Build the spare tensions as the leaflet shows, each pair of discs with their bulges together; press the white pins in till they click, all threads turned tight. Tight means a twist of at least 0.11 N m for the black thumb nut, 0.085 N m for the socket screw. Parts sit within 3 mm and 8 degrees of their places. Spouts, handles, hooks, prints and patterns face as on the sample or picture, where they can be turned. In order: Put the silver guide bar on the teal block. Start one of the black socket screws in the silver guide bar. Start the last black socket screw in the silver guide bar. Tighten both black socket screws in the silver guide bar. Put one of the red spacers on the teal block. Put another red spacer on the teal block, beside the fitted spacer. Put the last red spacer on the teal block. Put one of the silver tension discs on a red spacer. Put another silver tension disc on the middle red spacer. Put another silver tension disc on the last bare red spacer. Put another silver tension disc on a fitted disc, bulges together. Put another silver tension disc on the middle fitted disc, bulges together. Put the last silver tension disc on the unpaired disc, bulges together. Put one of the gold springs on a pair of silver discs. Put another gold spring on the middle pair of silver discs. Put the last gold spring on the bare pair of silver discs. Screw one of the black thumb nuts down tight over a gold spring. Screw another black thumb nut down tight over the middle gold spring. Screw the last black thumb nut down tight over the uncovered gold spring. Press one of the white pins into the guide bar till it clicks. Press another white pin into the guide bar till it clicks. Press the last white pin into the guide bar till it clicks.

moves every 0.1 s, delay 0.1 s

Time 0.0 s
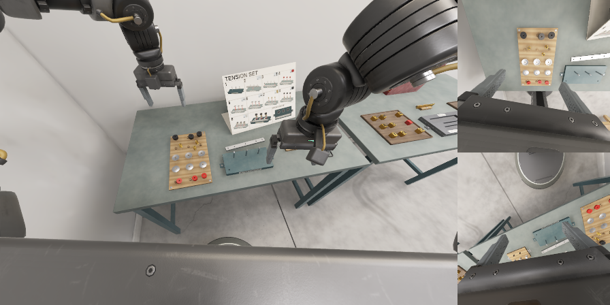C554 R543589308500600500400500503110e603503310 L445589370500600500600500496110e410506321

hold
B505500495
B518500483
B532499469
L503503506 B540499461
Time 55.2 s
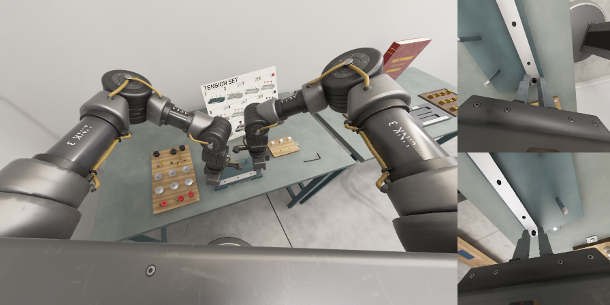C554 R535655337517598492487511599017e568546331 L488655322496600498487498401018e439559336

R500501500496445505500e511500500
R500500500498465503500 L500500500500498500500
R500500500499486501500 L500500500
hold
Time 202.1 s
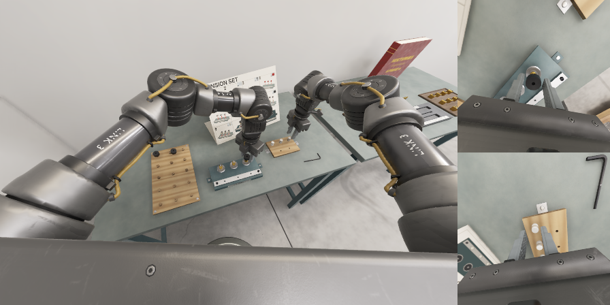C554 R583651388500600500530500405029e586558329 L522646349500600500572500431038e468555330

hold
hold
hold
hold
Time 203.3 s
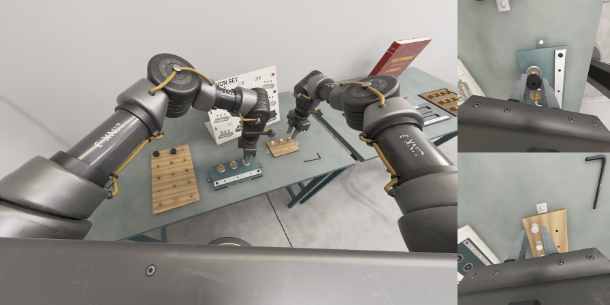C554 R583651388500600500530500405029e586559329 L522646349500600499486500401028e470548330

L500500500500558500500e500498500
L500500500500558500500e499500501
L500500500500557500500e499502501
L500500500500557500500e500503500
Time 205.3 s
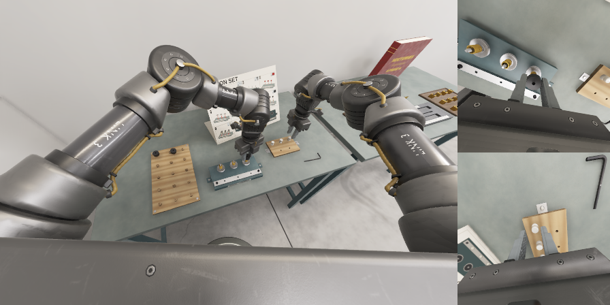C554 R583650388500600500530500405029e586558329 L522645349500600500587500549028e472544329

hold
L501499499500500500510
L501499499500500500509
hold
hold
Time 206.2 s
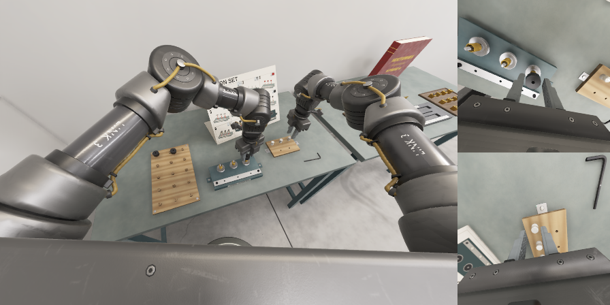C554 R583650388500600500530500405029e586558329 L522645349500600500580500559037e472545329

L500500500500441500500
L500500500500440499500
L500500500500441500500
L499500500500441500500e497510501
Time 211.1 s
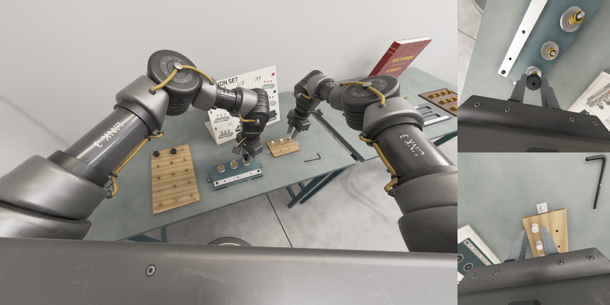C554 R583651388500600500530500405029e586558329 L522646349500600500449500586029e471547329

L501500500501559500500e502497499
L501500500501560500500e500499500
L501500499501560500500e501502499
L501500499500558500500
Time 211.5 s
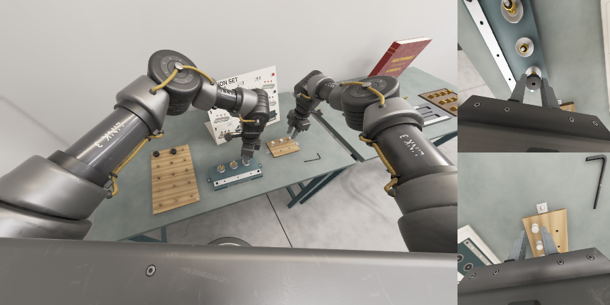C554 R583651388500600500530500405029e586558329 L522646349500600500533500595029e471546329

L501500499500555500500
L501500499500536500500
hold
hold
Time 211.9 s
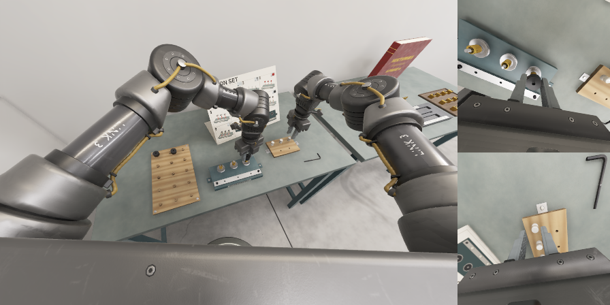C554 R583651388500600500530500405029e586559329 L522646349500600500587500550029e473543329

hold
L500500500500500500500
hold
hold
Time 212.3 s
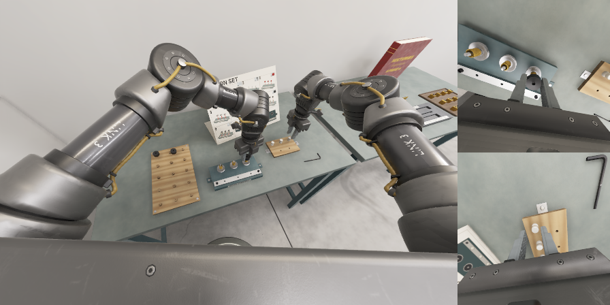C554 R583651388500600500530500405029e586559329 L522646349500600500588500548029e473543328

hold
L500500500500499500510
L500500500500500500509
L500500500500500500500
hold
L500500499500491500500
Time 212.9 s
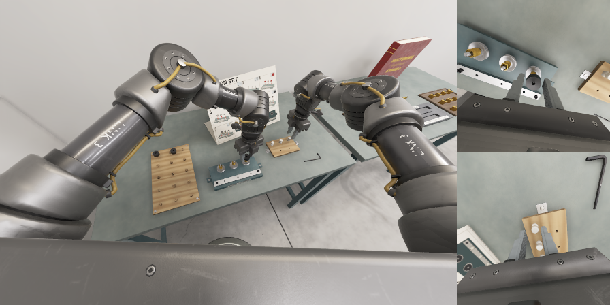C554 R583651388500600500530500405029e586559329 L522646349500600500588500548038e473543329

L501500499500468500500e494514504
L500500499500449500500
L499500500500441499500
L500499500500441499500
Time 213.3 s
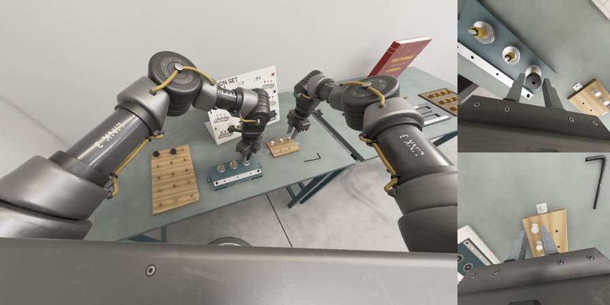C554 R583651388500600500530500405029e586559329 L522646349500600500562500579038e471548330

L500500500499441500500
L500500499499441500500
L500500500500441500500e498506500
L500500500500440500500e500500500
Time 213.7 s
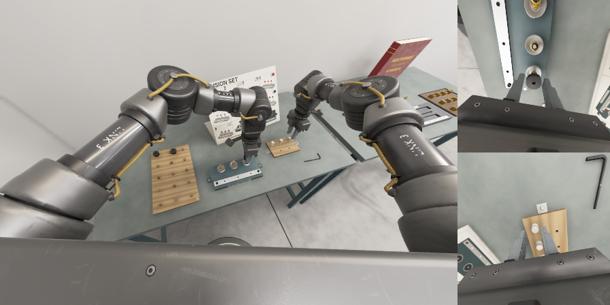C554 R583651388500600500530500405029e586559329 L522646349500600500480501598038e468554331

L500499500500440500500e501499500
L500500499500441500500e501499500
L500500500500440500500e501501500
L500500500500440500500e500500499
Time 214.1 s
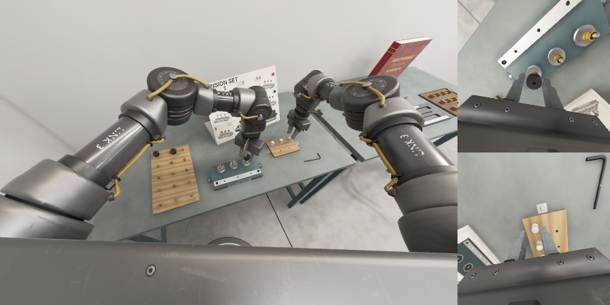C554 R583651388500600500530500405029e586558329 L522646349500600500413500549038e468554330

L499500500500440500500e500499500
L500500500500441500500e501499499
L500500499500440500500e500501499
L500500499500440499500e499499501
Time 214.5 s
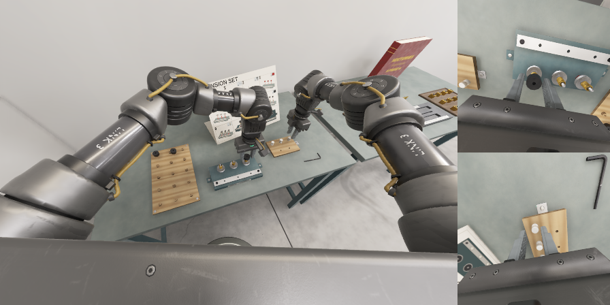C554 R583651388500600500530500405029e586559329 L522646349500600500407500464038e468554330

L500500499500440499500e499499501
L500499501499440500500e500502499
L500500500499441500500e501501499
L500500500500440500500e500500499
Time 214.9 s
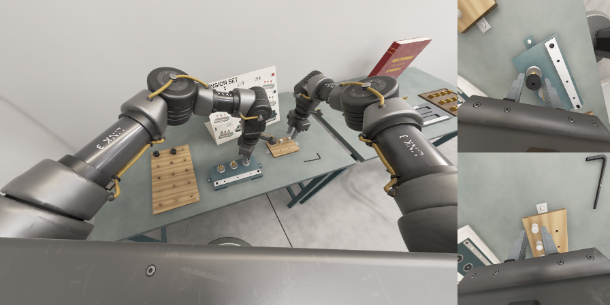C554 R583651388500600500530500405029e586559329 L522646349500600500467500406038e468555330

L500499500500440500500e499499499
L499500499500441500500e500500500
L499500500500440500500e499499499
L500500500500449499500
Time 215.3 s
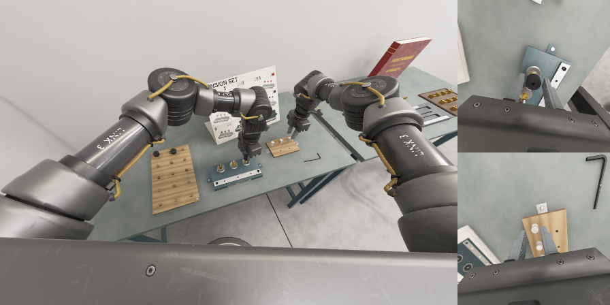C554 R583651388500600500530500405029e586559329 L522646349500600500551500414038e468555330

L500500500500471499500e498501501
L500500500
L500499500500499500500
hold
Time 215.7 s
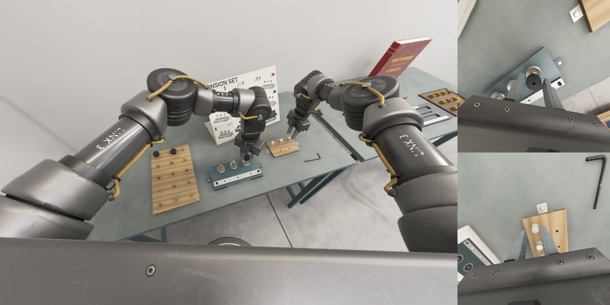C554 R583651388500600500530500405029e586559329 L522646349500600500585500447038e468555330

L500500500500500500463
hold
hold
hold
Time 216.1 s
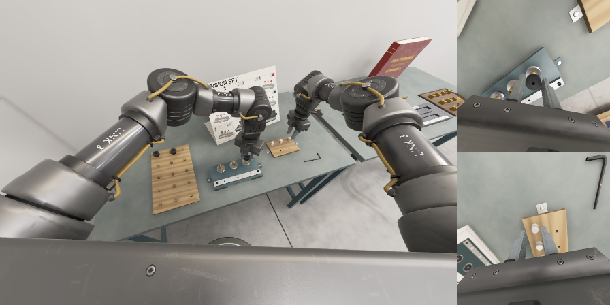C554 R583651388500600500530500405029e586559329 L522646349500600500585500447030e468555330

hold
hold
L500499499500508500500
L500500499500529500500
L500500499500547500500
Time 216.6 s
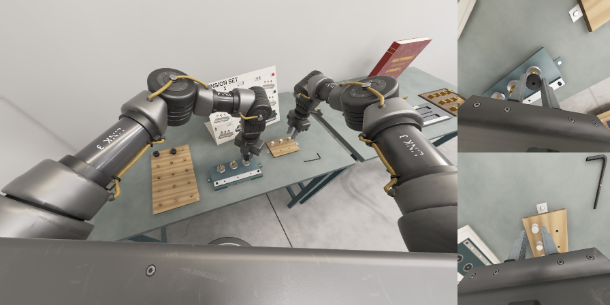C554 R583651388500600500530500405029e586559329 L522646349500600500582500443029e468555330

L500500499500554500500
L500500499500554500500e505484498
L500500499500555500500
L500500499500555500500e505491497
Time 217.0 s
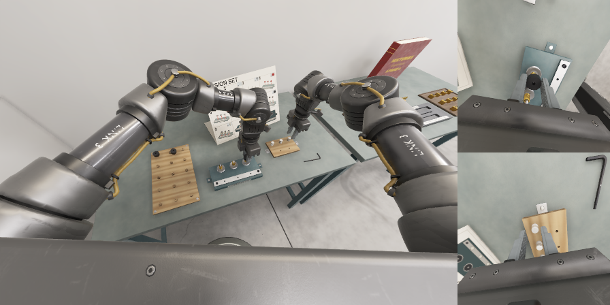C554 R583651388500600500530500405029e586559329 L522647349501600500524500403029e470550330

L500500499500555500500e502496499
L500500499500555500500e503499498
L500500499500555500500e503501498
L500500499500555500500e500503500
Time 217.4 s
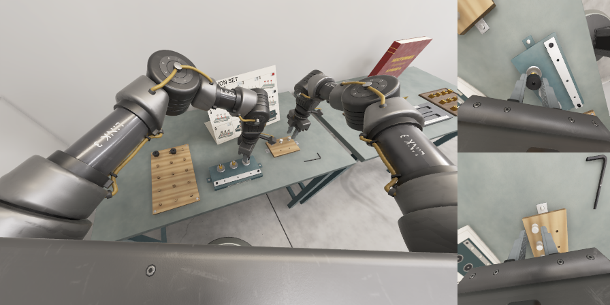C554 R583651388500600500530500405029e586558329 L522646349500600499446500416029e471546329

L500500499500555500500e500503500
L500500500500556500500e501499500
L500500500500555500500e502500499
L500500500501555500500e500502500
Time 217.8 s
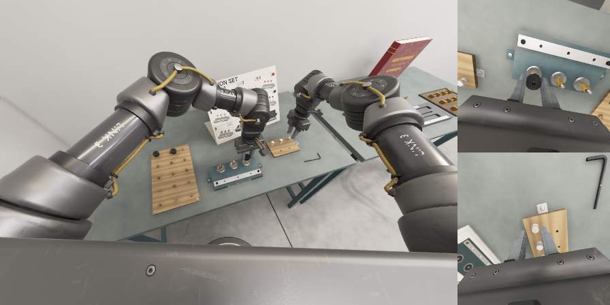C554 R583651388500600500530500405029e586559329 L522646349500600499402500480029e471547329

L500500500501555500500e500500500
L500500500500555500500e502498499
L501500500500555500500e501501500
L501500500500555500500e500501501
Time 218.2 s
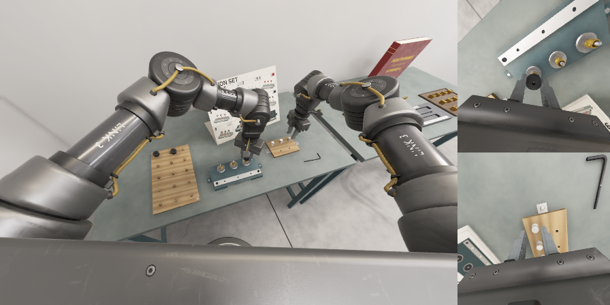C554 R583651388500600500530500405029e586559329 L522646349500600499418500557029e471547329

L501500500500555500500e500500501
L501500500500556500500e500499501
L501500499500556500500e500501500
L501500499500555500500e499502501
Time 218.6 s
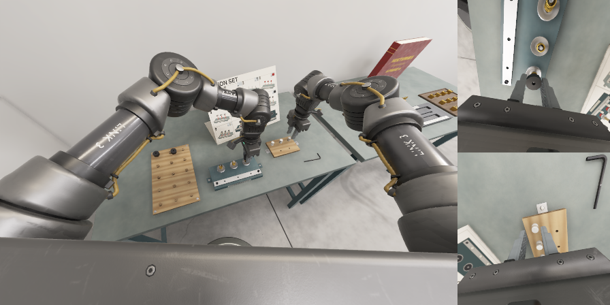C554 R583651388500600500530500405029e586559329 L522646349499600500484500599029e472547329

L501500499500555500500
L501500499500555500500e501497500
L501500499500555500500
L501500499500547500500
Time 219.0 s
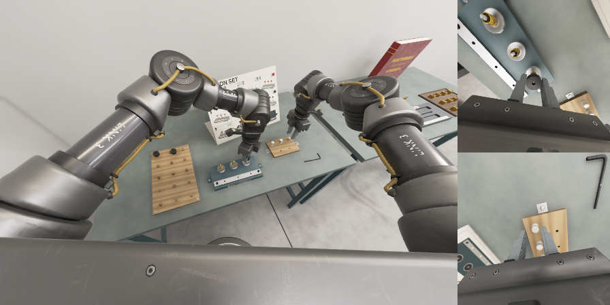C554 R583651388500600500530500405029e586559329 L522646349499600500559500581029e472546329

L499500500500527500500
L500500500500499500500
hold
hold
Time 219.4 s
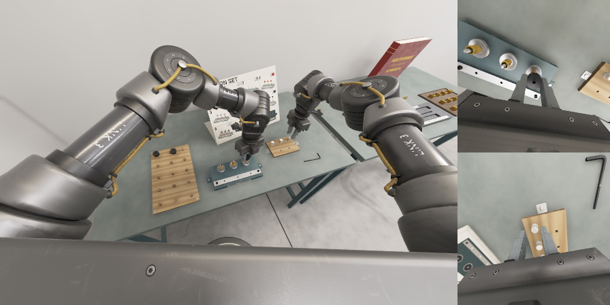C554 R583651388500600500530500405029e586559329 L522646349499600500585500553027e473544329

hold
hold
L500500500500499500516
hold
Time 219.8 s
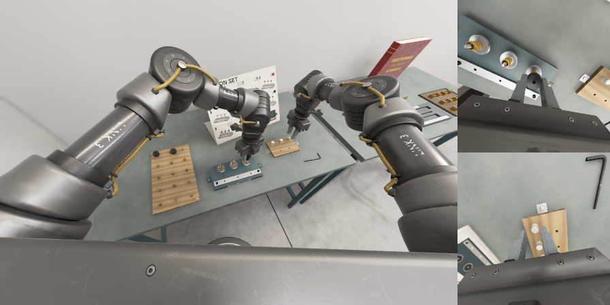C554 R583651388500600500530500405029e586559329 L522646349500600500583500555027e473545329

hold
hold
hold
L499490500
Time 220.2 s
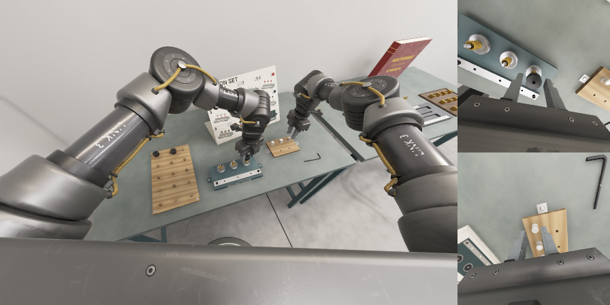C554 R583651388500600500530500405029e586559329 L522646349500600500583500556043e473545329

L497476500500498500500
L489469502500482501500
L479471504500460502500
L468481507501445503500
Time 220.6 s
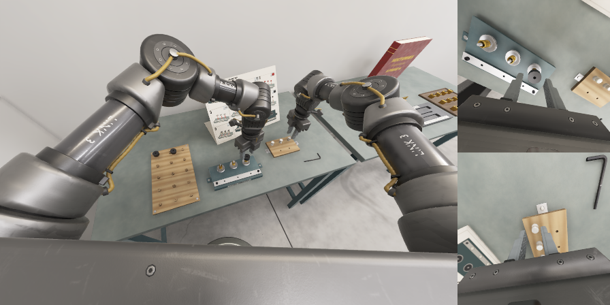C554 R583651388500600500530500405029e585559329 L520639349499600500577501564043e470539329

L461494509501441503500
L457504509502441503500
L457508509502440503500e467507508
L458508508503441503500e472501505
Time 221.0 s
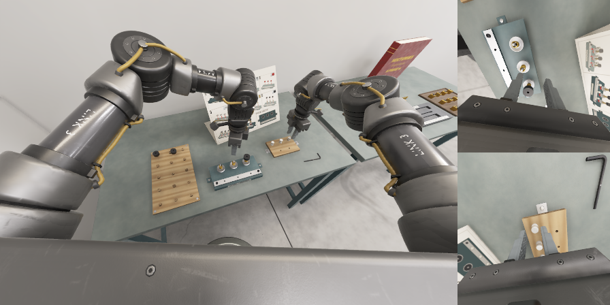C554 R583651388500600500530500405029e586559329 L505634353495600499506501600043e456540333

L458507508504441504500e471500504
L459507508504441504500e473502503
L458508509505441503500e473502502
L458508509506441504500e471503502
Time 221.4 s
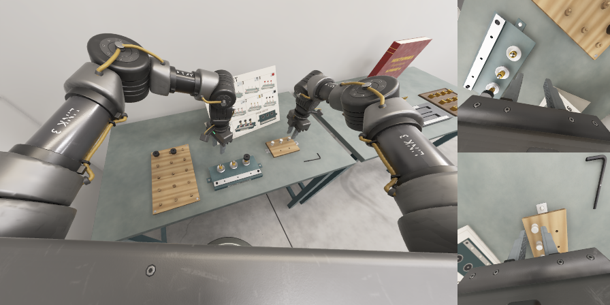C554 R583651388500600500530500405029e586559329 L487638356491600498428494569043e444541336

L457508509506441504500e472504501
L458508508507441504500e473507500
L458508508507442504500e475505499
L459507509508442504500e476504498
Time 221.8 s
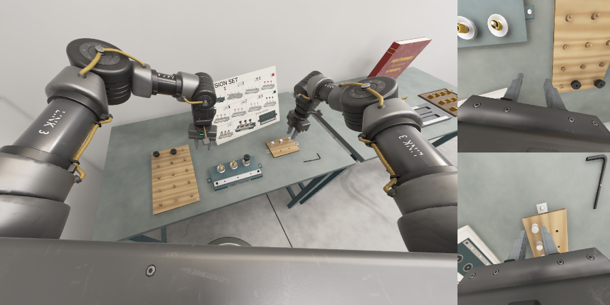C554 R583651388500600500530500405029e586559329 L470642360487599498401487490043e432544336

L458507509509441504500e475507498
L458508508509442505500e478506497
L459507509510443505500e480505497
L459508508510442505500e476511497
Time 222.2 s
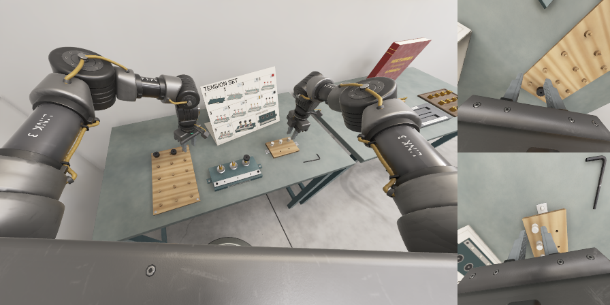C554 R583651388500600500530500405029e585559329 L452645364483598497444488418043e422546335

L459506509511442504500e478504496
L465513506509455504500e486508497
L476518503506472503500e492511499
L488515501503487501500e497511499
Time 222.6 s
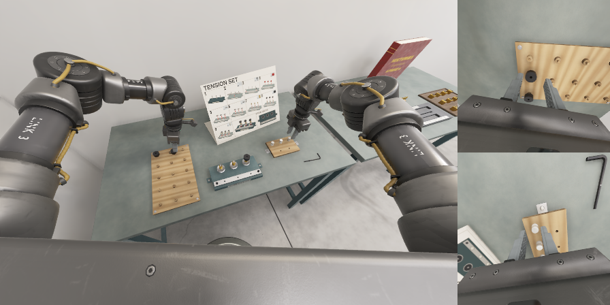C554 R583651388500600500530500405029e586559329 L435649367479598496519500402043e413549334

Le498505501
hold
L500501499
L500499500500500500500
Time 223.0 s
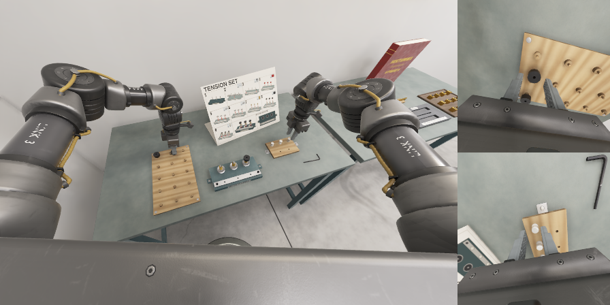C554 R583653388500600500530500405029e585560329 L432654368479598496530503405043e412553333

hold
L500502499500502500500
L498508499500506501500
L497514498500509501500
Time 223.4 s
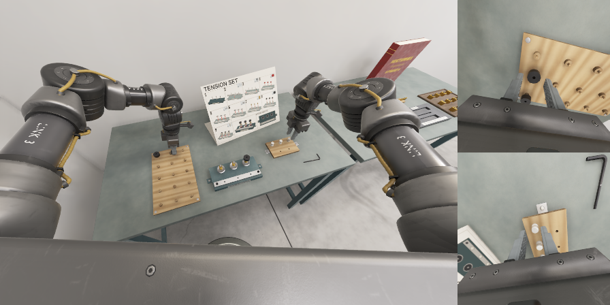C554 R583652388500600500530500405029e585560329 L432655367478598497528503404043e412553333

L497515498
L497512499500503500500
hold
L500501500500500500500
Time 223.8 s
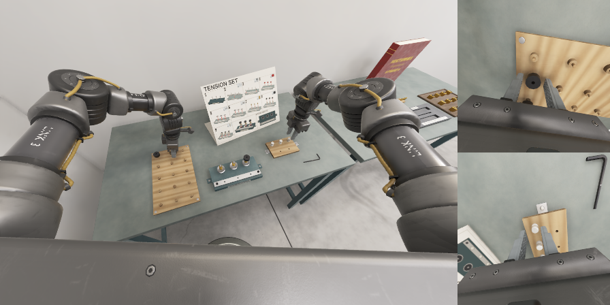C554 R583652388500600500530500405029e585560329 L431660367477597498520503402043e412557333

hold
hold
L500500500500500500460
L500500500500500500460
L500500500500500500460
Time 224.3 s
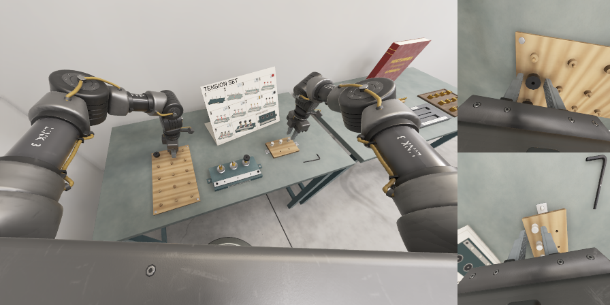C554 R583652388500600500530500405029e585560329 L431660367477597498521503402043e412557333

L500500500500500500464
hold
hold
L501496499
L506485499500498500500
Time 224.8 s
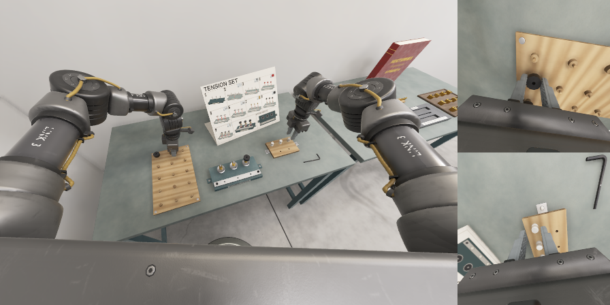C554 R583652388500600500530500405029e585560329 L431660367477597498521503402028e412557333

L515475498501495499500
L529473493502490497500
Re500500500 L541478488503485496500e513483503
L548484486504483496500e521484504
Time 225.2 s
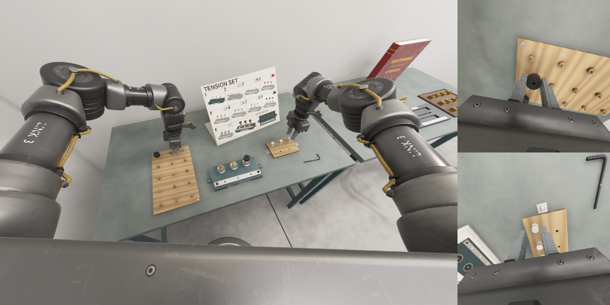C554 R583652388500600500530500405029e585560329 L437652366479598498528504404028e413552333

L551489485503483496500
L552492484502482496500e525495505
L552492485503482496500e529494504
L552494484503482495500e528496503
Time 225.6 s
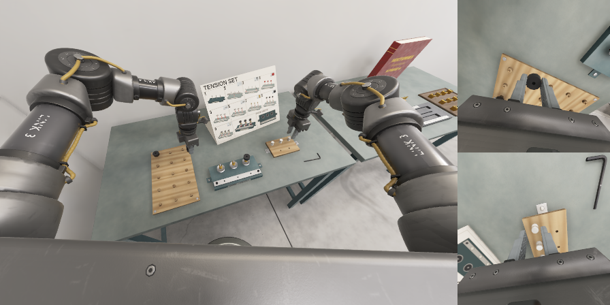C554 R583652388500600500530500405029e585559329 L458646359485599498551506414028e422547335

L550494483502482495500e526499502
L551491485502482495500e529494501
L551493485502482496500e533496500
L551493485501482496500e533501499
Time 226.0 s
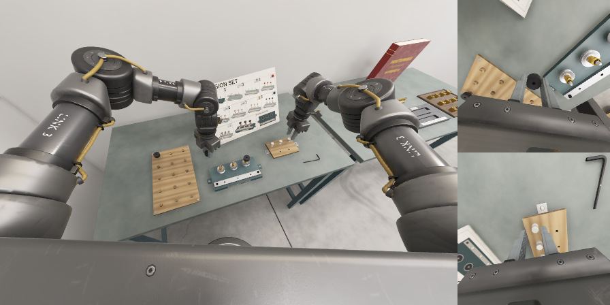C554 R583653388500600500530500405029e585560329 L480644353492600499572505431028e435546336

L550492485501483495500e530503498
L547494485501484495500
L538496488501487496500
L523502493500492498500
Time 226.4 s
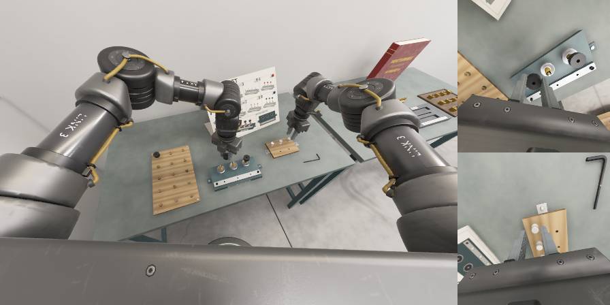C554 R583653388500600500530500405029e585560329 L501641346498600500587502451028e448547335

L510508497
L502510499
L500509500
hold
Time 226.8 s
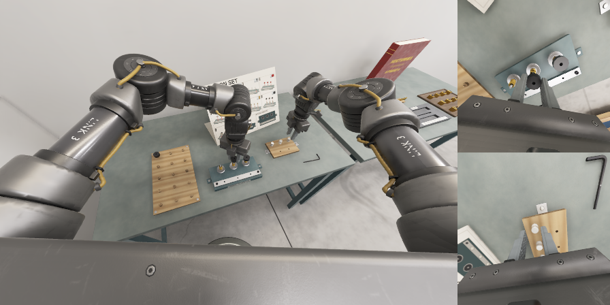C554 R583653388500600500530500405029e585560329 L507643344500600500591500458028e452550335

hold
hold
L500501500
L499503500
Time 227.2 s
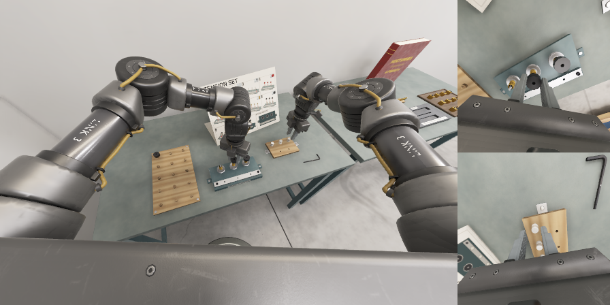C554 R583653388500600500530500405029e585560329 L507644345500600500591500458028e453551335

L499505499
L500506500
L500505500
hold
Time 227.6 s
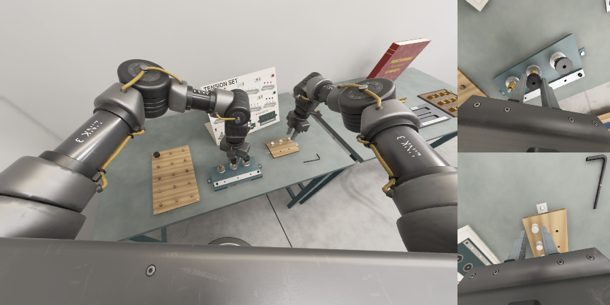C554 R583653388500600500530500405029e585560329 L507647344499600500591500458028e453552335

hold
L501501500500522500500
L501501500500545500500e505487500
L501501500500556500500
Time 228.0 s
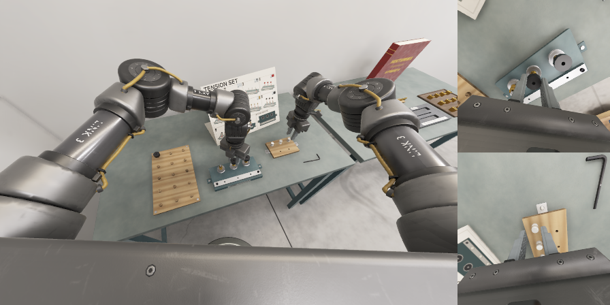C554 R583652388500600500530500405029e585560329 L507647345500600500580500440027e453552335

L501501500500558500500
L501501500500557500500e506484498
L501501500500557500500
L501501500501557500500
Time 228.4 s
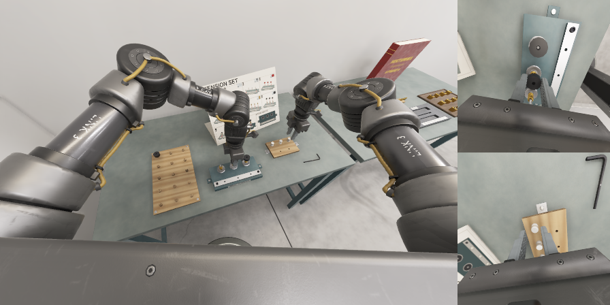C554 R583652388500600500530500405029e585560329 L507647345500600500509500400027e456545334

L501501500501557500500
L501501500500557500500
L501501500501557500500e500499500
L501501500501557500500
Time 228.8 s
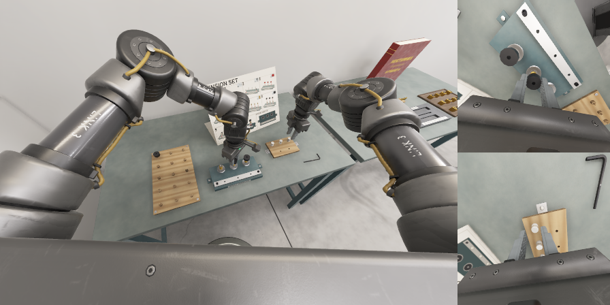C554 R583652388500600500530500405029e585560329 L507647345500600500432500426027e459539333

L501501500500557500500e498503501
L501501500501558500500
L501501500501557500500e500500500
L502501500500557500500e500501500
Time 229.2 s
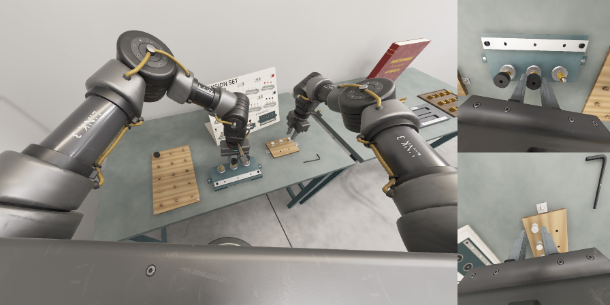C554 R583652388500600500530500405029e585560329 L507647345500600500400500500027e459540333

L502501500500558500500e497502501
L502501500500558500500e498504501
L502501500500557500500e498504501
L502501500500556500500
